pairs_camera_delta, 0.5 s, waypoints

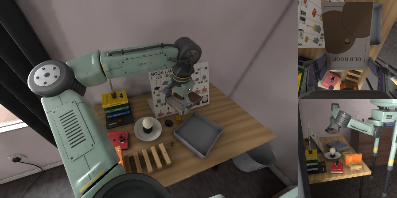R 127 24 529, 6 68 73, 61 56 -56, 99. Base. Head -20 44. Camera 623, 0 -72 -70

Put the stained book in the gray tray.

position x=+119 y=+75 z=+15 rotation rx=+0.2 ry=-4.1 rz=-4.6 grip=-12 | base forward=+0 left=+0 turn_left=+0.0 | head pan=+0.0 tilt=-0.1
